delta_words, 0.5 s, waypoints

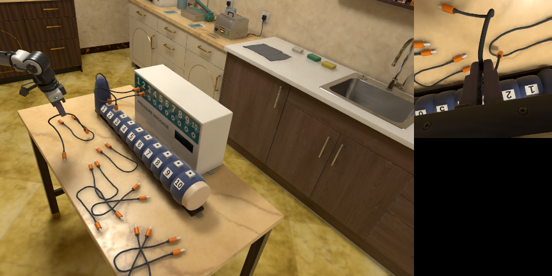R -491 700 1013, 17 97 15, -64 -1 77, 4. Base. Camera 1687, 8 59 80, 99 -13 0

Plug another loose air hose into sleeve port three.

R left 66 down 120 away 54 ccw 1 close 4 B500500500
